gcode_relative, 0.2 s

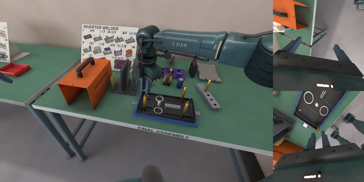R 525 13 959, 0 0 -100, -75 -67 0, 20. L 308 407 1067, 43 -1 -90, -89 17 -42, 110. Base. Head 6 41. Camera 113 9 1298, 75 8 -65, 10 -99 0

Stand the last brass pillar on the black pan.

T1 G91 G1 X4.2 Y-12.7 Z1.3 A0.0 B0.0 C3.0 S23.2
